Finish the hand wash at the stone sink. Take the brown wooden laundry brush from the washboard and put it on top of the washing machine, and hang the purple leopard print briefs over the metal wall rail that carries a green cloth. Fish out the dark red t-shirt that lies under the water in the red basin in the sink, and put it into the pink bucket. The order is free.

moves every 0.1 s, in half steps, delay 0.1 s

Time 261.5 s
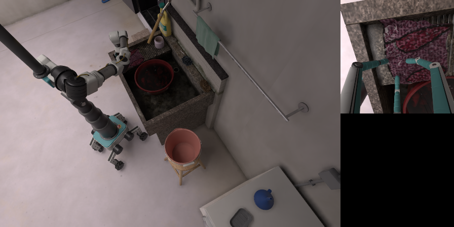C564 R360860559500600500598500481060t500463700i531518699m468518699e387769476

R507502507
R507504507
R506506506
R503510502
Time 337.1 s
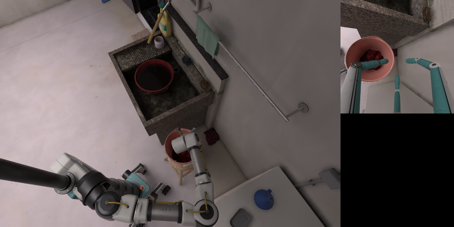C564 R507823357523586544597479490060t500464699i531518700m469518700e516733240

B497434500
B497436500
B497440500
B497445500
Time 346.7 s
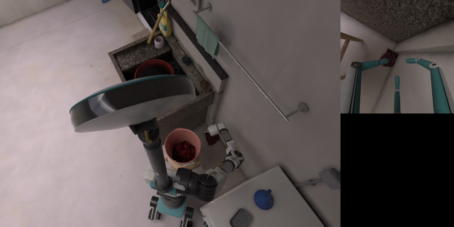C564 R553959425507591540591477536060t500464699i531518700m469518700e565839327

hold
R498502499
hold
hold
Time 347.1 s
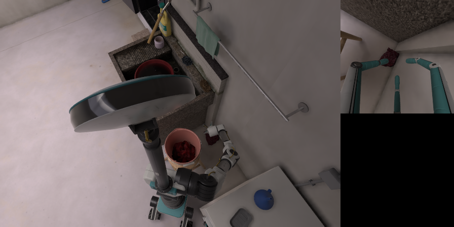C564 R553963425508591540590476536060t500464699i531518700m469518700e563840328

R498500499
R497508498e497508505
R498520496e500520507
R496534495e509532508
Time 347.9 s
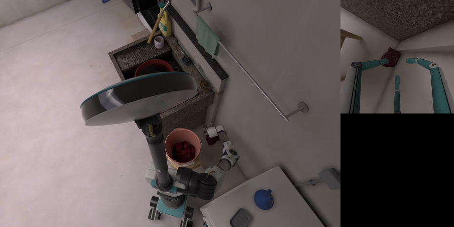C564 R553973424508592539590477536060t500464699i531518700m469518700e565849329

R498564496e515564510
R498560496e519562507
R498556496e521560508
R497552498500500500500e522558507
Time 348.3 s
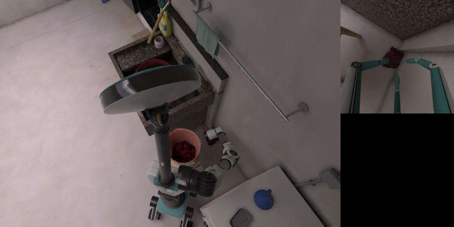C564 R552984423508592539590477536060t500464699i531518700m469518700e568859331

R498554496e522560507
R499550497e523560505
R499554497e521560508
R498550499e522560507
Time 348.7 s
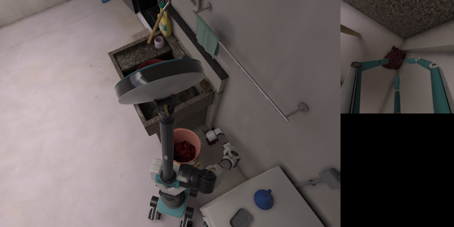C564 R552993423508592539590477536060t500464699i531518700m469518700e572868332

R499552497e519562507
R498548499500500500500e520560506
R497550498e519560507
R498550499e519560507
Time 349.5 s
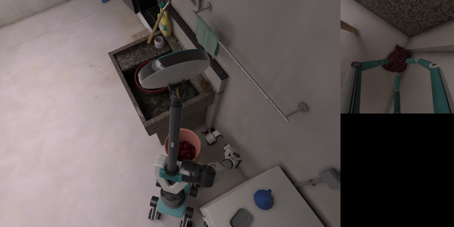C564 R552999422507592538590478536060t500464699i531518700m469518700e579888333

R500548504e516564505
R501544503e517562504
R501540503503500499500e518560502
R501530506e521556501
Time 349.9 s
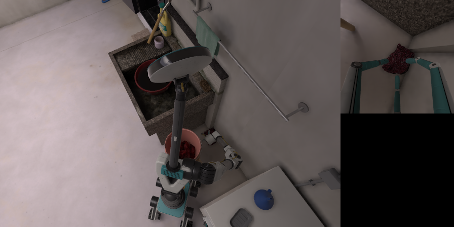C564 R552999423507592538591478536060t500464699i531518700m469518700e582898333

R500518507e516542501
R502504508503500499500
hold
R499496502501500498500
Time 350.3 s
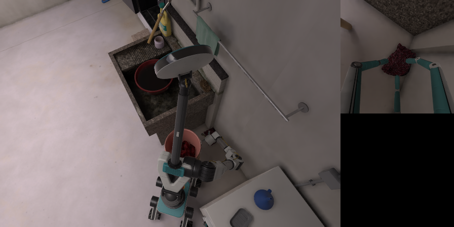C564 R553999425507591540590477536060t500464699i531518700m469518700e585903333

hold
hold
hold
hold
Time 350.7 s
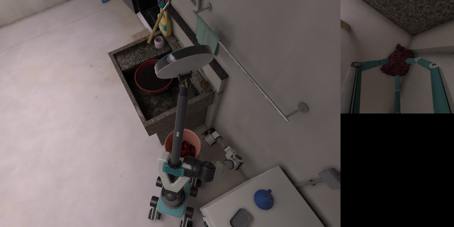C564 R553999425508591540590476536060t500464699i531518700m469518700e585903333

R506516499496508502500i499499500m501499500
R512534500492516505500t500509498i488493497m512493497
R519554500488524507500t500501501i498499500m502499500
R525564502486530507500t500507499i491495498m509495498
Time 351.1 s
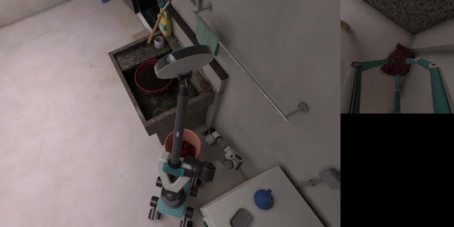C564 R554999425508592538592479532046t500469698i525514698m475514698e582904335

R527570503486532507500t500498501i505503501m495503501
R526572504486532507500
R519568503488526504500t500496501
R515558502491520504500
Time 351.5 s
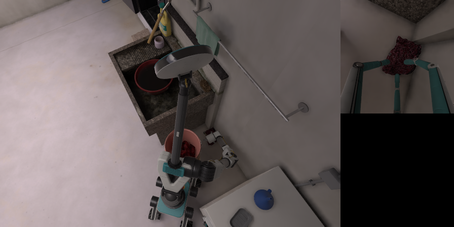C564 R558999425510595528597485517053t500467699i528516699m472516699e573909342

R509550501494512501500
R507544500496508502500
R504540500
R503534499
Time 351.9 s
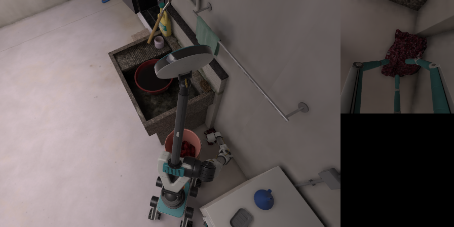C564 R560999425510597524599487510055t500466699i529517699m471517699e564911347

R500522500
hold
R498500499
hold
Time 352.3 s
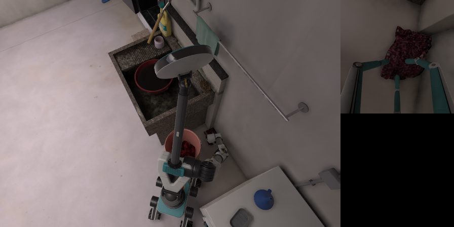C564 R560999426510597523599487510055t500466699i529517699m471517699e560912349

hold
hold
R499496497
R499500497
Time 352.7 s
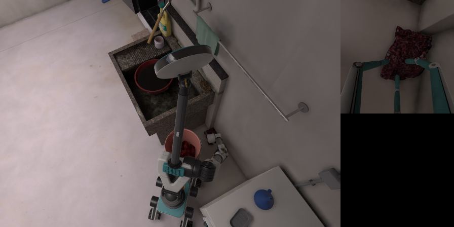C564 R560999426510597524599487510055t500466699i529517699m471517699e560912349

R499504497
R498508496
R499508497501502498500
R497508498
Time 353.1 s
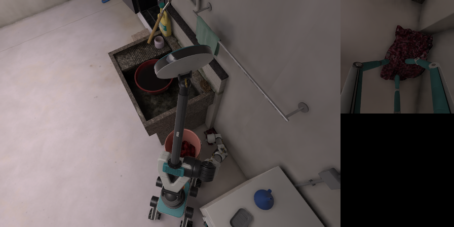C564 R561999425510597524599487510055t500466699i529517699m471517699e557913351

R498508499
R498506499
R498508499
R499494497m499500501
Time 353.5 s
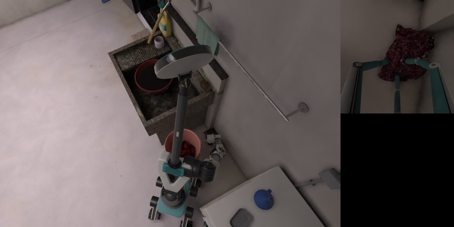C564 R560999426511597524599487509054t500467699i529517699m471517699e553913353

hold
R500492496
Rt500499501m499500501
hold
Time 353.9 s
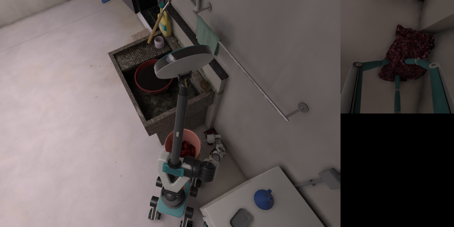C564 R560999426511597524599487509054t500467699i529517699m471517700e555913352

hold
R499496497t500504500i497499500m503498500
R499500497t500506500i496498501m505497500
R499502497
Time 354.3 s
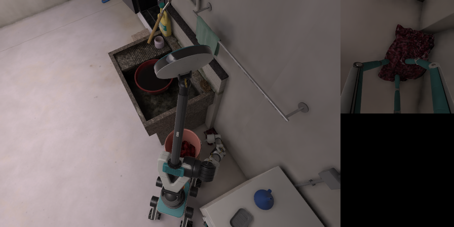C564 R561999426511597524599487509051t500468700i528516699m473516700e554913352

Rt500506500i496497500m505497500
Rt500506500i495497500m505496500
R499498494i495497500
Rt500505500i495497500m504496500
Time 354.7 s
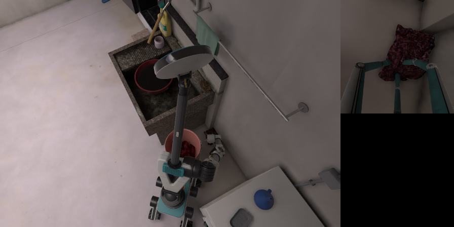C564 R560999426510597524599487509039t500474700i522513700m478514700e553913353

Rt500505500i495497500m504496500
R500498496t500505500i495497500m504496500
Rt500505500i495497500m504497500
Rt500505500i495497500m504497500
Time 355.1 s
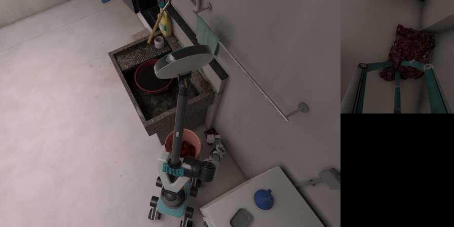C564 R560999425510597524599487509027t500479700i516509700m482511700e554913352

R499498497t500505500i495497500m504497500
R499498497t500505500i495497500m504497500
R499498497t500505500i495497500m504497500
Rt500505500i495497500m504497500
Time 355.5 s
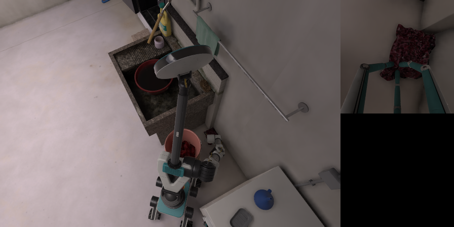C564 R560999425511597524599487509016t500484700i510505700m487508700e553913352

Rt500505500i494497500m505497500
R499498497t500505500i494497499m505497500
Rt500505500i493497499m505497500
Rt500501500i494497499m505496500
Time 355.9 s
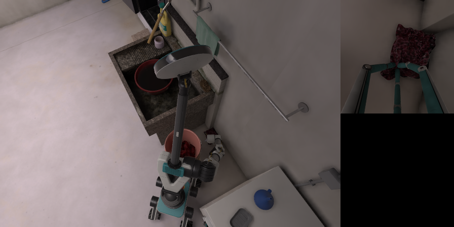C564 R560999425511597524599487509006t500489700i504503700m491506700e553913353

R500498496m505496499
Rt500504499i494496498m505496498
Rt500520492i476486487m524486488
Rt500534484i459477473m540477475
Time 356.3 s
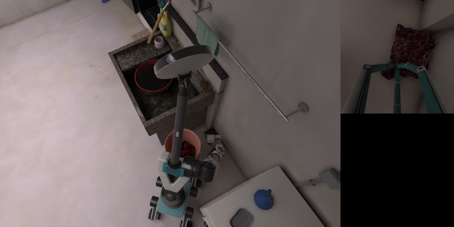C564 R560999425511597524599487509004t500489700i504502701m492505700e553913353

R498496496t500541478i451472463m549472466
Rt500540479i451472464
R498496496
hold
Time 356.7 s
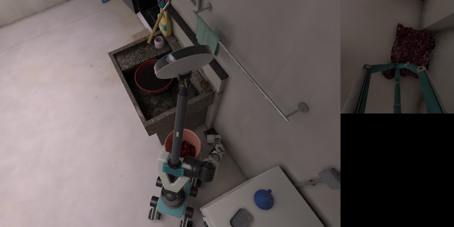C564 R561999425511597524599487509002t500490699i503502700m493505699e553913353

hold
hold
hold
R499482497
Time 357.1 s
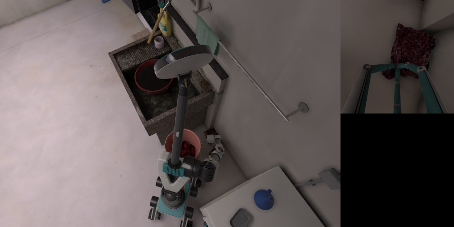C564 R561999425511597524599487509002t500490699i503502700m493505699e553913353

R498470496
R498458496
R495450497500498500500
R495444497502496501500
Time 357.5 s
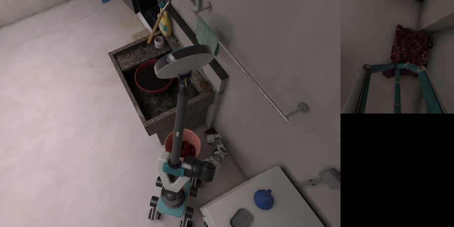C564 R560999425511596524599487509002t500490699i503502700m493505699e561912349

R493436496503494499500
R490426494504492498500
R484418492507488497500
R483412494507486497500
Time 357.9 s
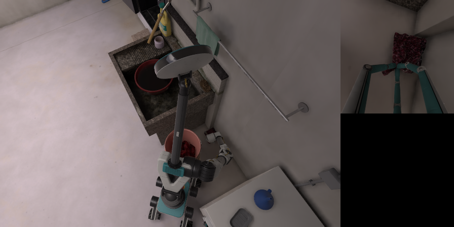C564 R559999425511596526598486512002t500490699i503502700m493505699e573908343

R483412494507486497500
R482412495507486497500
R483412494507486497500
R484410495507486497500
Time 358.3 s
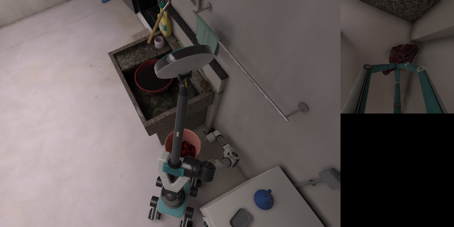C564 R556999425510595531597483519002t500490699i503502700m493505699e583903337

R484410495507486497500
R483414496507488497500
R484422495507488497500
R486436496506490499500
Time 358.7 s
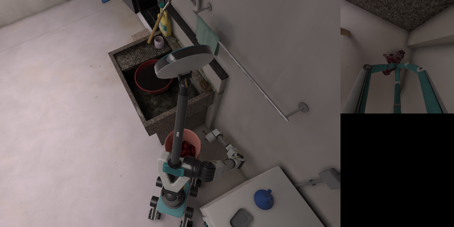C564 R554999424509593535595481525002t500490699i503502700m493505699e590897334

R490450496504492498500
R494468498
hold
hold
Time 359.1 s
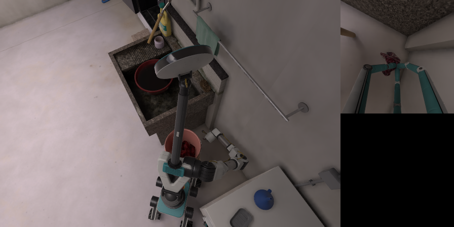C564 R552999424509592538593479529002t500490699i503502700m493505699e593895332

hold
hold
hold
hold
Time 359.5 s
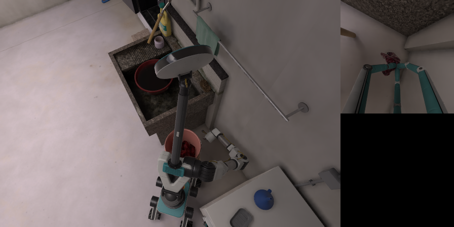C564 R552999424509592538593479529002t500490699i503502700m493505699e593895332

R502496501
hold
hold
R500498500
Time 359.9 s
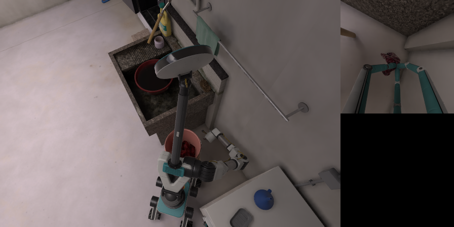C564 R553999424509592538593479529002t500490699i503502700m493505699e593895332

hold
hold
hold
R498496499
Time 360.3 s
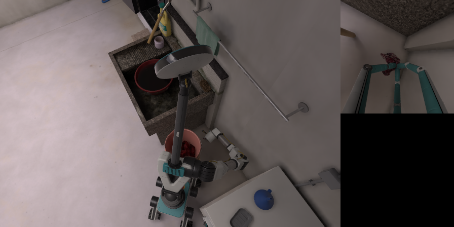C564 R553999424509592538593479529002t500490699i503502700m493505699e593895332

hold
hold
R500492500
R499486502503500499500e495496497
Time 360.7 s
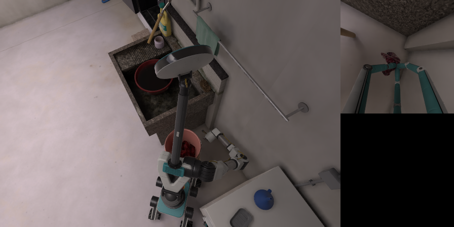C564 R553999424509592538593479529002t500490699i503502700m493505699e593895332

R501476503e493488496
R501468503e490478494
R501460503e489468495
R499452502e486458496
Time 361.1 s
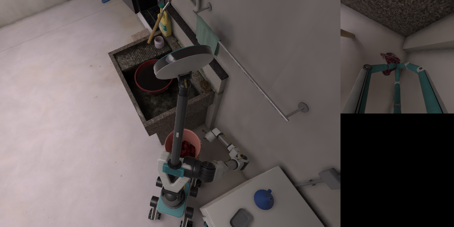C564 R553999425509592539593479529002t500490699i503502700m493505699e592892331

R499442502e484450495
R499434502e484442495
R500430500e485438493
R500432500501500498500e485438493
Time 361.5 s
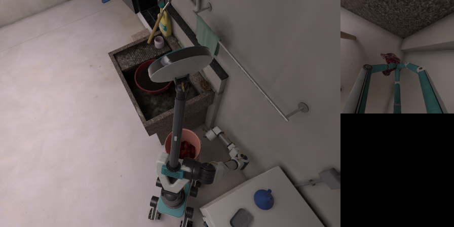C564 R553992426509592539593479529002t500490699i503502700m493505699e590883330

R498434499e485438493
R498440499e483440494
R498442499e482440495
R498442499e480442494
